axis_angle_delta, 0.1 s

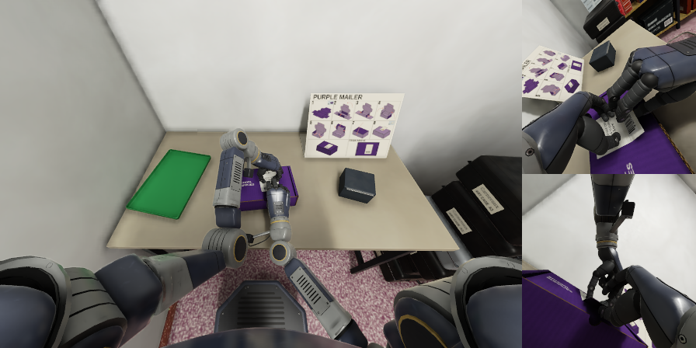R 472 -38 908, 87 5 -50, 50 3 87, 20, tips 15 26 125, 24 61 125, 6 61 125, -10 41 61, -21 39 57. L 521 -34 892, 0 0 -100, -18 98 0, 30, tips 17 -25 124, 24 -69 125, 7 -69 124, -10 -40 66, -21 -39 59. Base. Head 0 52. Camera 107 -1 1459, 61 0 -79, 0 -100 0

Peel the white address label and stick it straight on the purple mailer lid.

right position: -1.8 0.0 0.8; rotation: 0.07 0.65 0.75 0.1; gripper: 0.6; thumb: 0.1 0.6 -0.2; index: 0.0 0.0 0.0; middle: 0.0 0.0 0.0; ring: 0.0 0.0 0.2; little: 0.1 -0.1 0.2
left position: -0.1 0.3 -1.2; rotation: 0.82 0.49 0.29 0.4; gripper: 1.9; thumb: -0.2 -0.8 -0.2; index: -0.1 0.4 -0.1; middle: -0.1 0.3 -0.1; ring: 0.0 0.0 -0.3; little: 0.1 0.0 -0.3
base: 0.0 0.0 0.0
head: 0.1 0.0
